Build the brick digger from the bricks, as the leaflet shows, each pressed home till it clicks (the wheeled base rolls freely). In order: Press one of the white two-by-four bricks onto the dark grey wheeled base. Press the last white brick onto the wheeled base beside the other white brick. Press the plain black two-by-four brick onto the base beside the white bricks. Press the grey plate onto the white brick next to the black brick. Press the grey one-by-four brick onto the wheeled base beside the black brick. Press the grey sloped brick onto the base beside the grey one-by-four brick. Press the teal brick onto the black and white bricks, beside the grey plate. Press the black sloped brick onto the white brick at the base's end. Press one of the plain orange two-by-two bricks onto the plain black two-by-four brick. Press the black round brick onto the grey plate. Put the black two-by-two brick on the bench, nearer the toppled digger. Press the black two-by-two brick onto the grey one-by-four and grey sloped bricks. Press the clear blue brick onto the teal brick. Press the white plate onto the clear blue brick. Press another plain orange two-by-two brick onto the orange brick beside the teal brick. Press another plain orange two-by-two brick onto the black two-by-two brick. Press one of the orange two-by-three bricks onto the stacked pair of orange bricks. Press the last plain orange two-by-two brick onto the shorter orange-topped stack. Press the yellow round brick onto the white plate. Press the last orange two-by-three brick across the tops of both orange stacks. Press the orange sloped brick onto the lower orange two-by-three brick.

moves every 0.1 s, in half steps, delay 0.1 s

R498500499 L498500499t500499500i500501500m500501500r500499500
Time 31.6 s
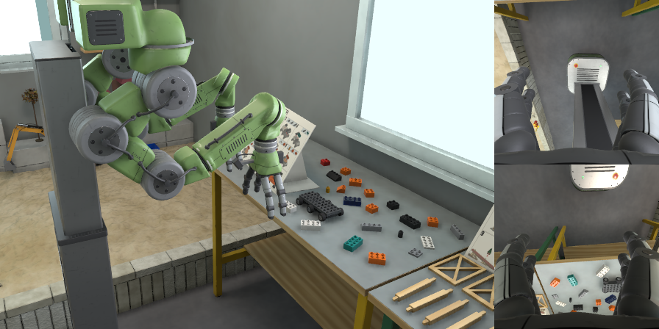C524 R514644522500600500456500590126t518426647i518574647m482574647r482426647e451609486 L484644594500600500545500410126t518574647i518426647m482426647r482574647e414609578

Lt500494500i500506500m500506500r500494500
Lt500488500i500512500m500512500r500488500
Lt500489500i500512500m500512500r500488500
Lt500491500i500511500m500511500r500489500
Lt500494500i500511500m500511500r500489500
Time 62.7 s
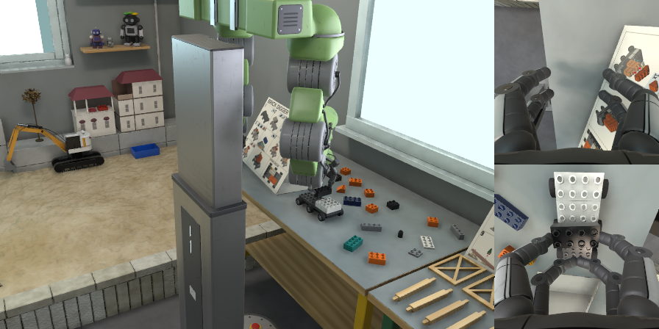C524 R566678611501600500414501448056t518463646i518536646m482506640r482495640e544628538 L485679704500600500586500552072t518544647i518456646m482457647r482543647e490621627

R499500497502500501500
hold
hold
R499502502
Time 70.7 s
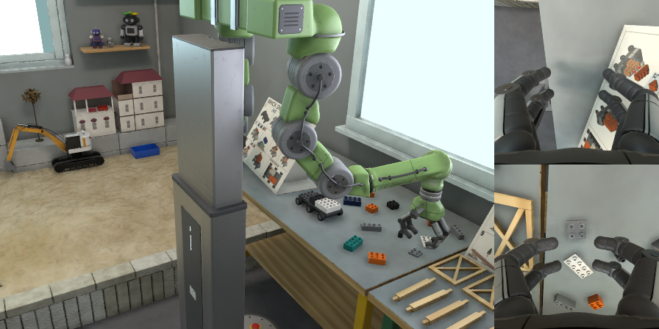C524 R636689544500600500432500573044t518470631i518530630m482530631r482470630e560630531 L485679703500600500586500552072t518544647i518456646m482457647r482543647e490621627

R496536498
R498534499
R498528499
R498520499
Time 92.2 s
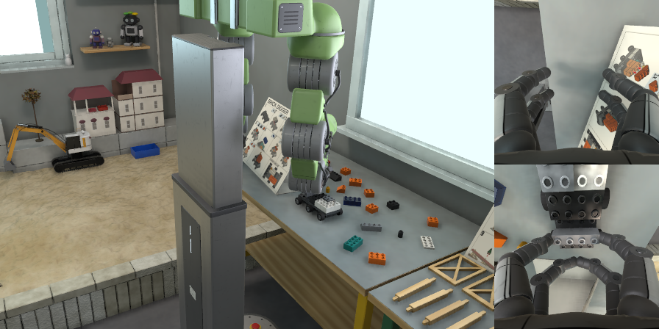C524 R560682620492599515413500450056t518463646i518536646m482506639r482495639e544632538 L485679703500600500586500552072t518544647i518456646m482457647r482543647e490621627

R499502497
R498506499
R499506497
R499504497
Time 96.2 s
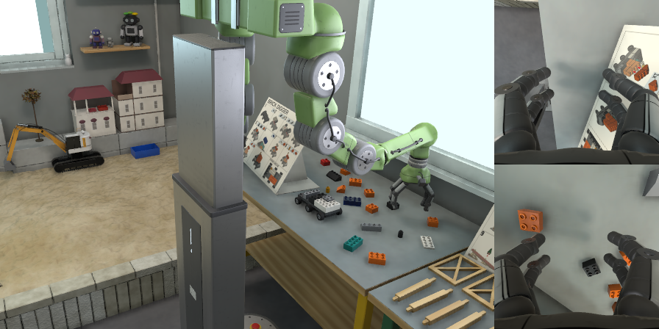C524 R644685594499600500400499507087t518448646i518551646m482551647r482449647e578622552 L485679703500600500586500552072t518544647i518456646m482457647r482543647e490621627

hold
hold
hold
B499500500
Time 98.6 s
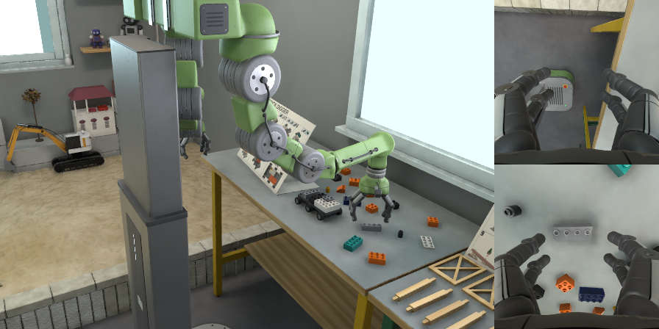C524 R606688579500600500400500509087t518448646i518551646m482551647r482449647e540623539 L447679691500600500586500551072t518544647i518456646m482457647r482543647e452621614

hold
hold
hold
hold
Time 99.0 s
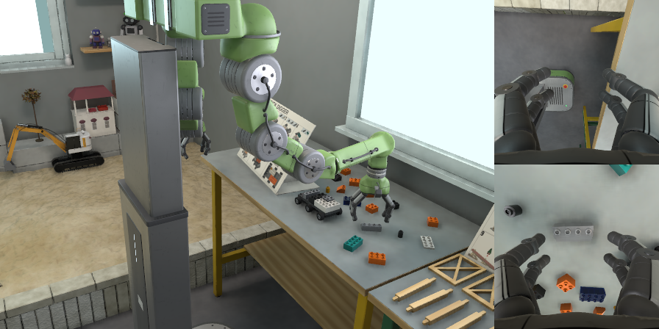C524 R606687580500600500400500509087t518448646i518551646m482551647r482449647e540623538 L447679691500600500586500551072t518544647i518456646m482457647r482543647e452621614

R501498498
hold
hold
hold
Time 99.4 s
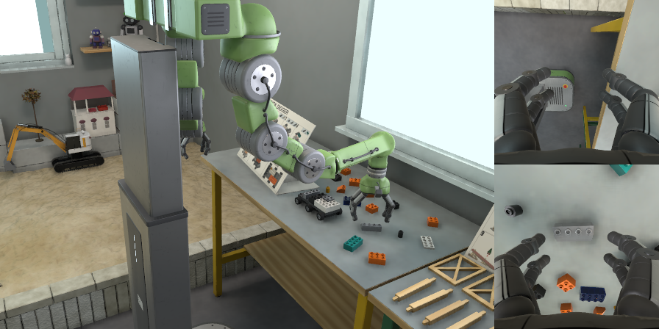C524 R606687580500600500400500509087t518448646i518551646m482551647r482449647e540623539 L447679691500600500586500551072t518544647i518456646m482457647r482543647e452621614

R502500501t500503500i500497500m500498500r500503500
R506504501t500509500i500491500m500492500r500508500
R506512501t500512500i500488500m500489500r500512500
R503520499t500510500i500488500m500489500r500512500
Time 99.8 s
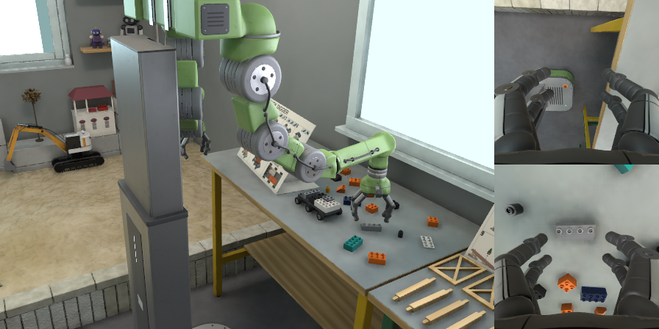C524 R607688580500600500400500509076t518454647i518546646m482547647r482454647e541622539 L447679691500600500586500551072t518544647i518456646m482457647r482543647e452621614

R498526499t500506500i500488500m500488500r500512500
R500522500t500504500i500488500m500488500r500512500
R499516497t500509500i500488500m500488500r500512500
R499510497t500501500i500499500r500508500
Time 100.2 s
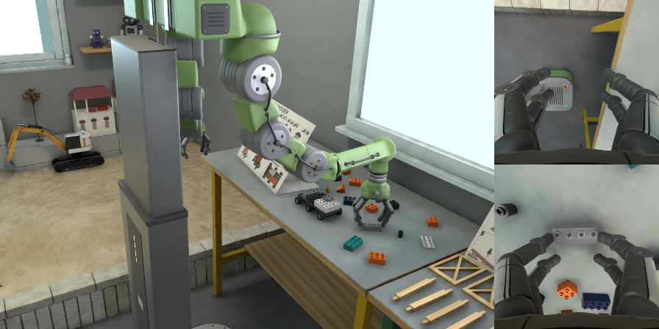C524 R607693580500600500400500509060t518461647i518537647m482533647r482468647e542623539 L447679691500600500586500551072t518544647i518456646m482457647r482543647e452621614

Rt500511498i500485497m500488496r500512496
R497506496t500521495i500469491m500476491r500524491
Rt500530492i500458485m500468485r500532485
Rt500529492i500459485m500476489r500524489
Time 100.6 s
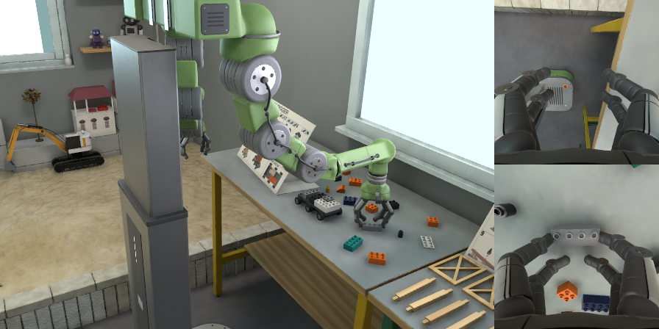C524 R607693580500600500400500509057t518462646i518536646m482514642r482487641e542623540 L447679691500600500586500551072t518544647i518456646m482457647r482543647e452621614

Rt500533490i500455483m500485493r500515493
R497498496m500487495r500512495
R496482500500496500500
R491462504500492500500
R472442524500484500500
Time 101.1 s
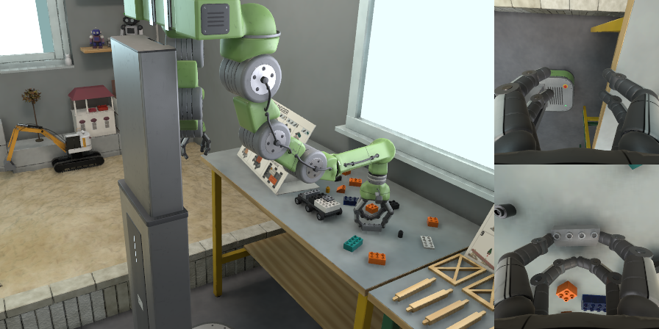C524 R607692580500600500400500508057t518463646i518536646m482506639r482495639e541623539 L447679691500600500586500551072t518544647i518456646m482457647r482543647e452621614

R451434542500476500500
R430440560499472502500
R417450572499472502500
R413460576499474502500
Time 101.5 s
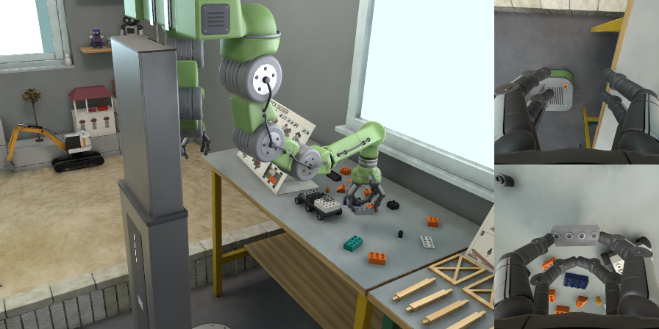C524 R598680588501600500400501493056t518463646i518536646m482505640r482495639e536622541 L447679691500600500586500551072t518544647i518456646m482457647r482543647e452621614

R412466578499476502500
R411472580501476503500
R409480579502476501500
R409486579502476501500
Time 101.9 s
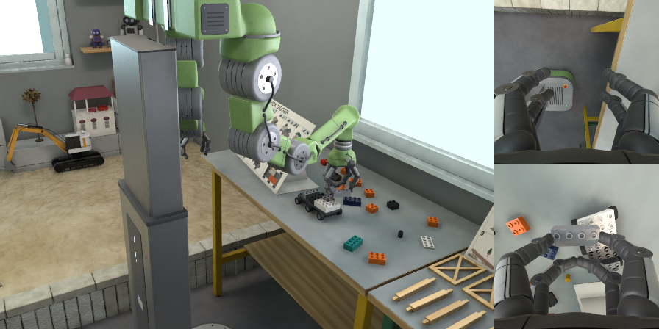C524 R580673605501600500403500475056t518463646i518536646m482505640r482495639e530620547 L447679691500600500586500551072t518544647i518456646m482457647r482543647e452621614

R412494578500474500500
R420510571499472502500
R433526560501472503500
R457538534502482501500
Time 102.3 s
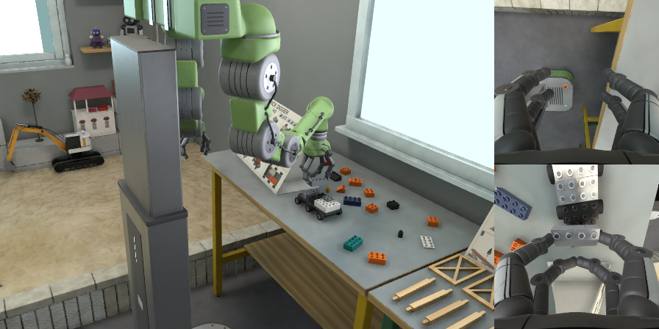C524 R562672621501600499409500458056t518463646i518536646m482505640r482495639e524619555 L447679691500600500586500551072t518544647i518456646m482457647r482543647e452621614

R483538511502492501500
R496524498
R500508496
R499500497503500499500
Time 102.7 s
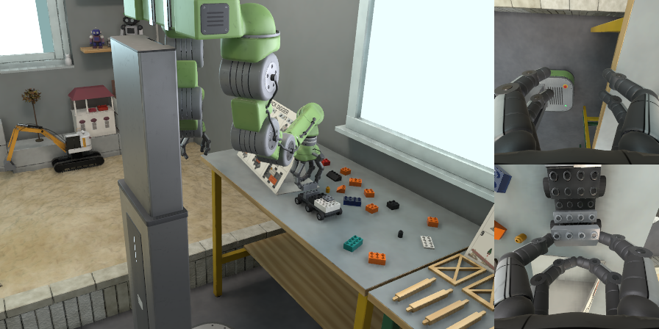C524 R557680626500600499413499450056t518463646i518536646m482505640r482495639e523620557 L447679691500600500586500551072t518544647i518456646m482457647r482543647e452621614

hold
hold
hold
hold
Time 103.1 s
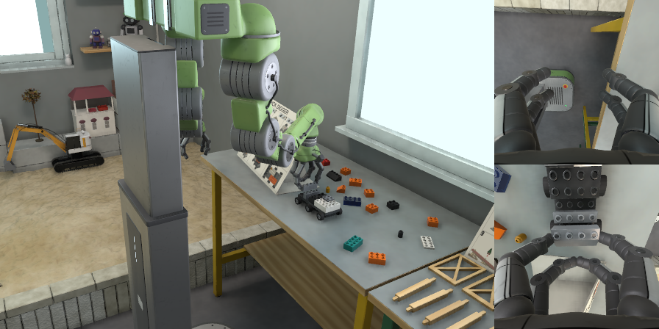C524 R557680626500600500413500450056t518463646i518536646m482505640r482495639e523620557 L447679691500600500586500551072t518544647i518456646m482457647r482543647e452621614

R502500496
hold
hold
R501498498
hold
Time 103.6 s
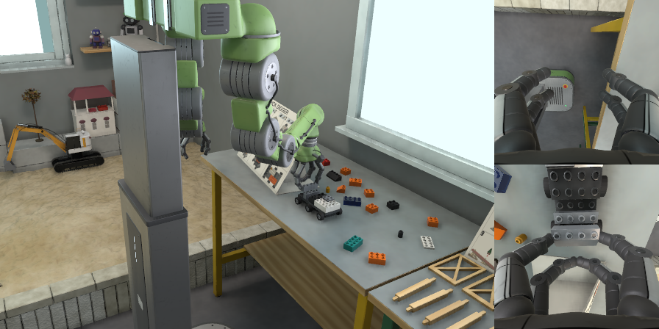C524 R557680626500600500413500450056t518463646i518536646m482505640r482495639e523620557 L447679691500600500586500551072t518544647i518456646m482457647r482543647e452621614

hold
R497502496
R497504496
R497508496
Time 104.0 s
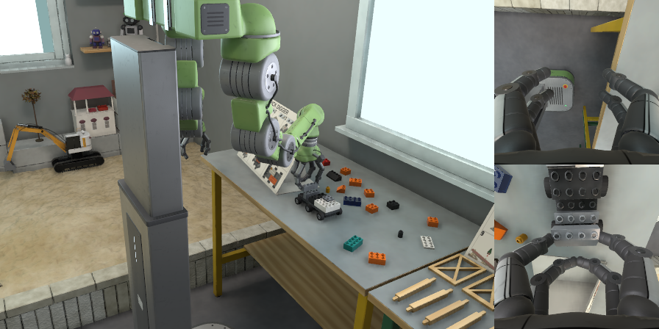C524 R557680626500600500413500450056t518463646i518536646m482505640r482495639e523620557 L447679691500600500586500551072t518544647i518456646m482457647r482543647e452621614

R499512497
R499514497
R502512496
R500508496
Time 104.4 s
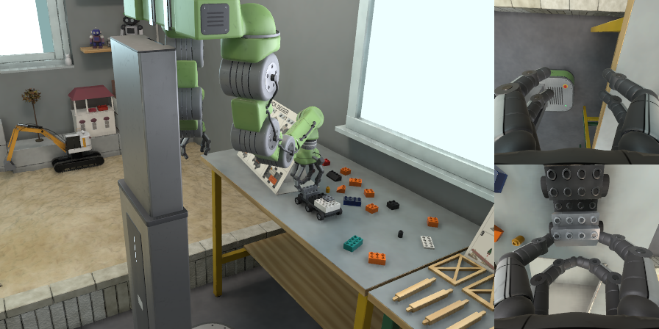C524 R557683626500600500414500450056t518463646i518536646m482505640r482495639e523621557 L447679691500600500586500551072t518544647i518456646m482457647r482543647e452621614

R499506497
R499504497
R499506497
R497514496
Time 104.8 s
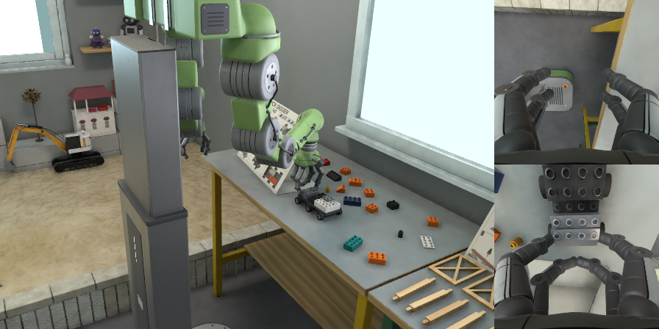C524 R557684626500600500413500450056t518463646i518536646m482505640r482495639e523621557 L447679691500600500586500551072t518544647i518456646m482457647r482543647e452621614

R497526494
R496534491
R495538488
R495534488
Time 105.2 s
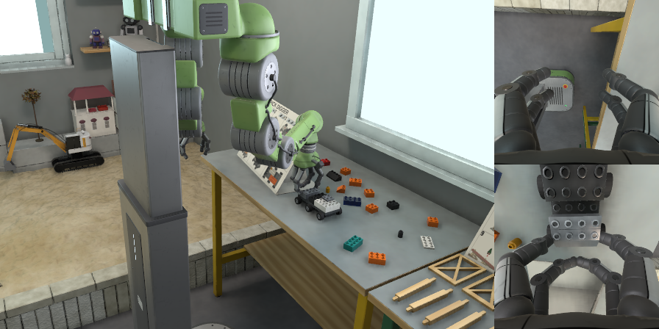C524 R557686626501600500413501450056t518463646i518536646m482505640r482495639e523622557 L447679691500600500586500551072t518544647i518456646m482457647r482543647e452621614

R495534488
hold
hold
hold
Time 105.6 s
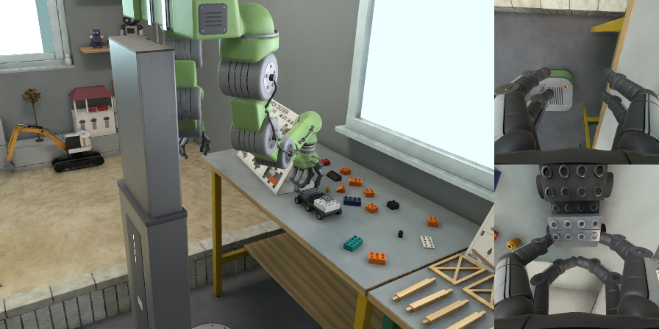C524 R557686626502600500413502450056t518463646i518535645m482505640r482495639e522622557 L447679691500600500586500551072t518544647i518456646m482457647r482543647e452621614

hold
R497514492t500525494i500466490m500490495r500510495
R500500496t500509499i500487499m500497499r500504499
R501500498t500500499i500500501m500501500r500499500
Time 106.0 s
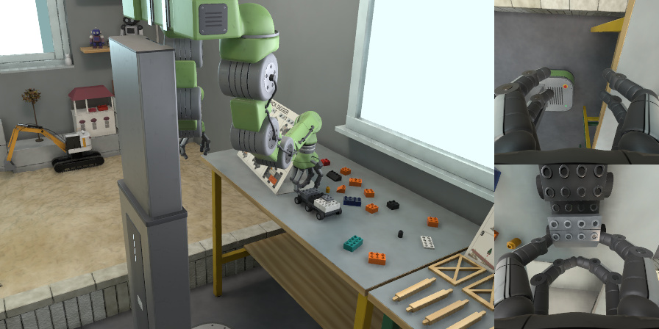C524 R557686626502600500413502450056t518462646i518535646m482505640r482495639e522622557 L447679691500600500586500551072t518544647i518456646m482457647r482543647e452621614

R501500498t500499500i500501500m500501500r500499500 L501498498
R500498496t500498500i500500499m500501500r500498500
R498494495t500498501i500500499m500502500r500498500
R499476493t500494500i500504500m500508502r500492502
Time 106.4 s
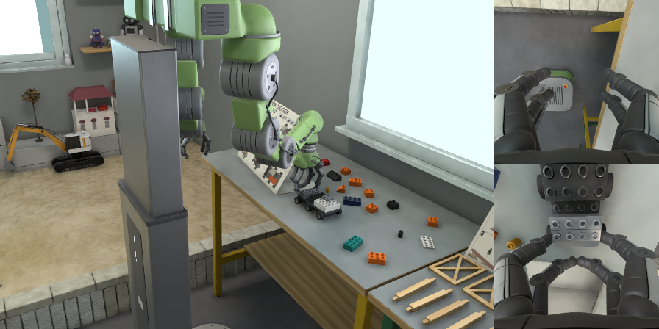C524 R557686626500600500413500450062t518461646i518538646m482507640r482493640e523622557 L447679691500600500586500551072t518544647i518456646m482457647r482543647e452621614

R504458484500496500500t500488500i500511501m500524505r500476505
R518452453500490500500t500483500i500515501m500536506r500464506
R527460417500488500500t500488500i500513500m500534504r500466504
R537472391499486502500t500496500i500506499m500523501
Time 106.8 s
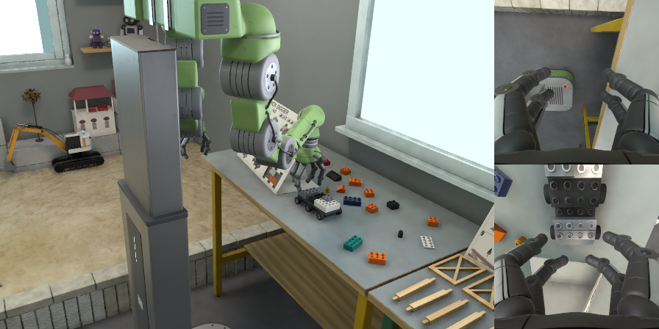C524 R558679623501600500415501447082t518449646i518547647m482527645r482473645e522622554 L447679691500600500586500551072t518544647i518456646m482457647r482543647e452621614

R541486379499486502500t500502500i500501500r500489500
R544498376497488501500t500504500i500498500m500505500r500495500
R543506378498488499500t500504500
R543510378498488499500t500503500
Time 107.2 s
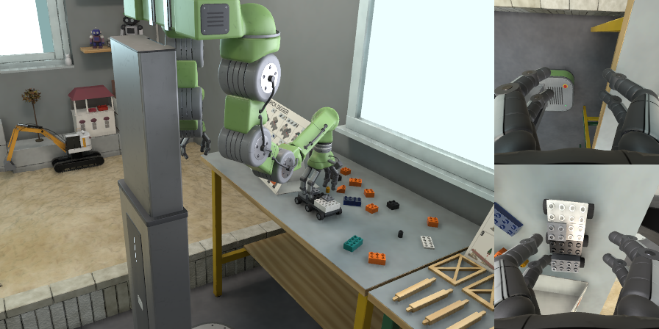C524 R566675599500600501420501440091t518446646i518553646m482550647r482450647e520625538 L447679691500600500586500551072t518544647i518456646m482457647r482543647e452621614

R542514377497490501500i500499500
R542518377497490501500
R543522378498488499500
R540528385498486499500
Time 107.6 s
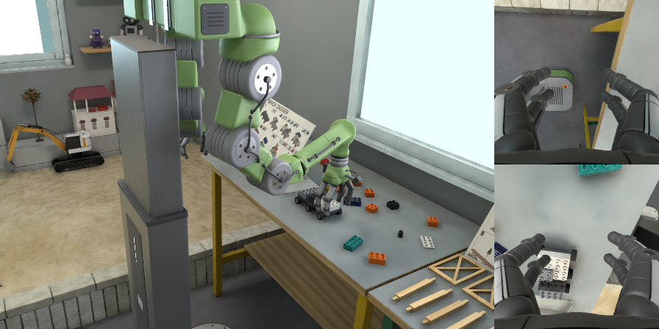C524 R575678574500600501425500433087t518448646i518552646m482551647r482450647e516627526 L447679691500600500586500551072t518544647i518456646m482457647r482543647e452621614

R535534399498488499500
R523540431498490499500
R513538462
R506524485
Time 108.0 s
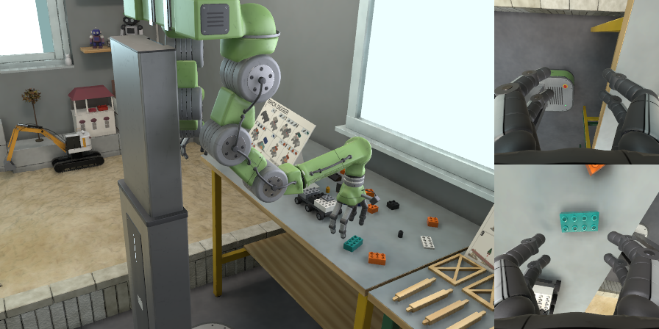C524 R582685555500600501431501427087t518448646i518551646m482551647r482450647e514628520 L447679691500600500586500551072t518544647i518456646m482457647r482543647e452621614

hold
hold
R496500498
Rt500503500i500497500m500498500r500503500
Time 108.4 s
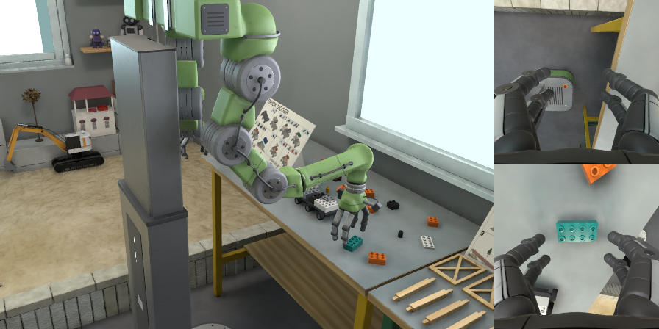C524 R583688553500600500432500427087t518448646i518551646m482551647r482450647e513629520 L447679691500600500586500551072t518544647i518456646m482457647r482543647e452621614

R499510497t500509500i500491500m500492500r500508500
R499520497t500512500i500488500m500488500r500512500
R499526497i500488500m500488500r500512500
R499522497t500506500i500488500m500488500r500512500
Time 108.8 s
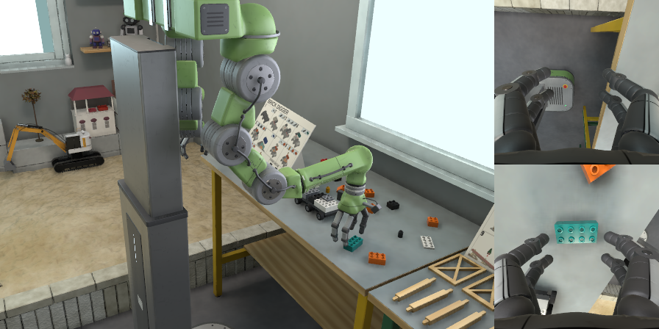C524 R583690553500600500432500427072t518456646i518544646m482545647r482456647e513630520 L447679691500600500586500551072t518544647i518456646m482457647r482543647e452621614

R499514497t500505500i500488500m500488500r500512500
R497508496t500501500i500500501m500488500r500512500
Ri500499500m500495500r500504500
Rt500512499i500484497m500488497r500512497
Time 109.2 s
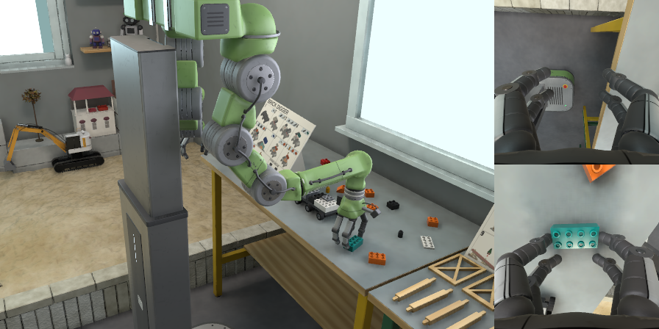C524 R583693553500600500432500427060t518460646i518537647m482531647r482470647e513630520 L447679691500600500586500551072t518544647i518456646m482457647r482543647e452621614

Rt500523495i500468490m500475490r500524490
Rt500530492i500458485m500467485r500534485
Ri500459485m500476489r500524489
Rt501533490i500455483m500486494r500515494
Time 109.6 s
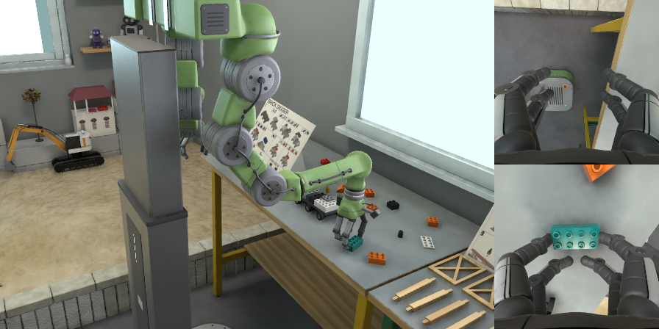C524 R583693553500600500432500427057t518462646i518535646m482507639r482493639e513631520 L447679691500600500586500551072t518544647i518456646m482457647r482543647e452621614

Rr500512495
R500496500500498500500
R496480507500486500500
R491460518500470500500
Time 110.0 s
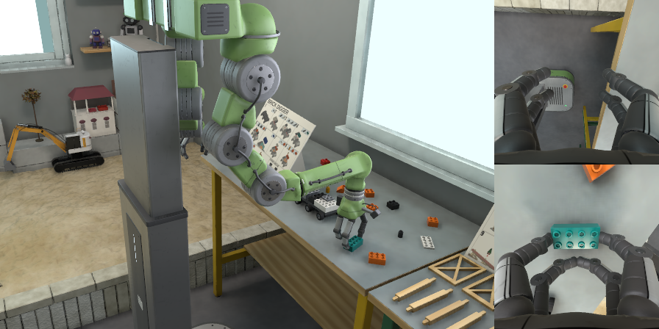C524 R583693553500600500432500427057t519463646i518536646m482506639r482495639e513631520 L447679691500600500586500551072t518544647i518456646m482457647r482543647e452621614

R476448546500450500500
R464444578500434500500
R453448599500428500500
R449452611500428500500
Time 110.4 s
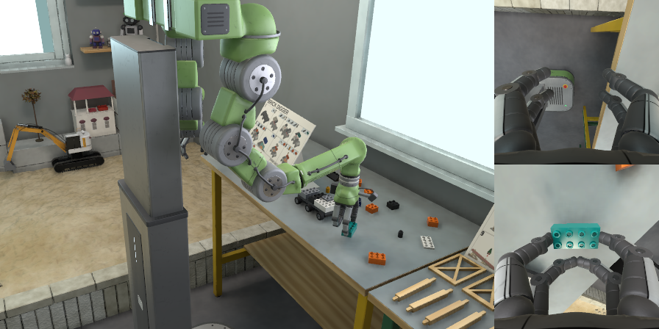C524 R579684562500600500459500409057t519463646i518536646m482506639r482495639e513628522 L447679691500600500586500551072t518544647i518456646m482457647r482543647e452621614

R447458614499430502500
R447466614501430503500
R450478609502426501500
R454492598502426501500
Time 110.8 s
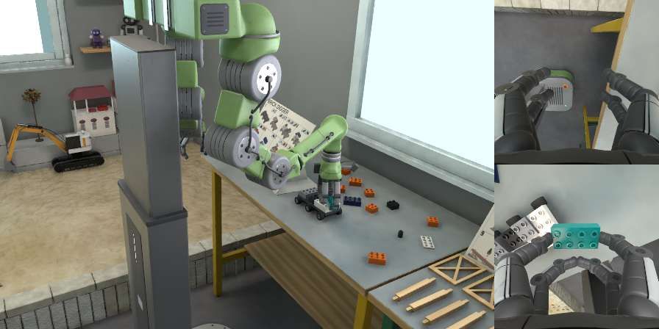C524 R568675586500600499509499400056t519463646i518536646m482506639r482495639e516623530 L447679691500600500586500551072t518544647i518456646m482457647r482543647e452621614

R468510567502444501500
R482524534504466502500
R493520510504484502500i501455483
R498508499i501455483
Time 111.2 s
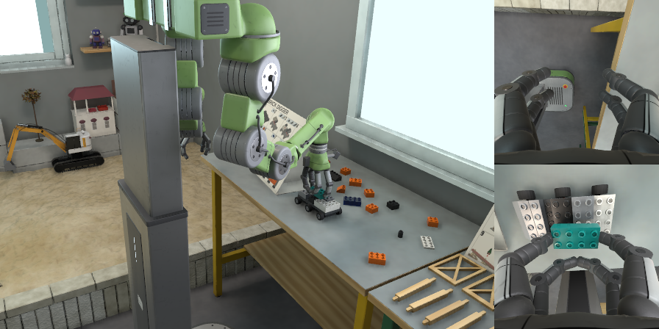C524 R561677601500600499548499412056t519463646i518536646m482506639r482495639e518621538 L447679691500600500586500551072t518544647i518456646m482457647r482543647e452621614

Ri501455483
Ri502455483
Ri502455483
R501500498i502455483
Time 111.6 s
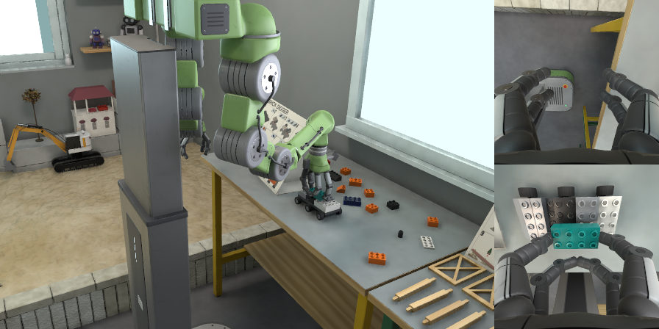C524 R561678601500600500550500414056t519463646i518536646m482506639r482495639e518622538 L447679691500600500586500551072t518544647i518456646m482457647r482543647e452621614

R502502496500498500500i502455483
R502504496i502455483
R502504496i502455483
R500504496t499532491i502455483
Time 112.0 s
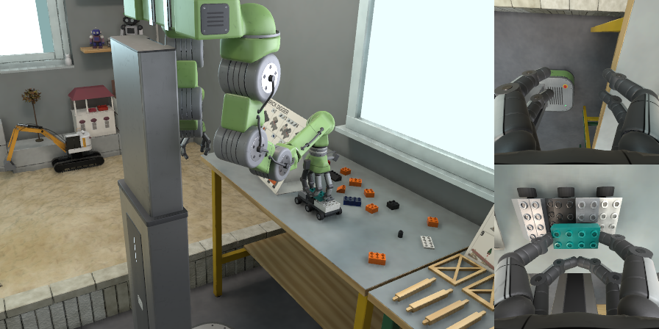C524 R561679601500600500551500414056t519463646i518536646m482506639r482495639e518622538 L447679691500600500586500551072t518544647i518456646m482457647r482543647e452621614

R499504497i502455483
R499504497i502455483
R499506497i503455483
R498514495i503455483
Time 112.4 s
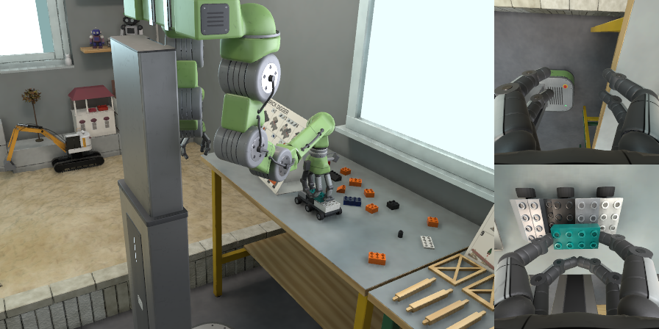C524 R562680601500600500551500414056t518463646i518536646m482506639r482495639e518622538 L447679691500600500586500551072t518544647i518456646m482457647r482543647e452621614

R497524494i503455483
R494532490i503455483
R492538489497500501500
hold
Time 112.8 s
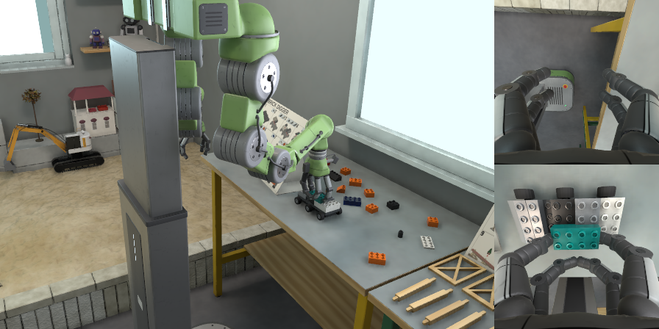C524 R562681601502600501551500414056t518463646i518536646m482506639r482495639e517623537 L447679691500600500586500551072t518544647i518456646m482457647r482543647e452621614

hold
R495530488
hold
hold
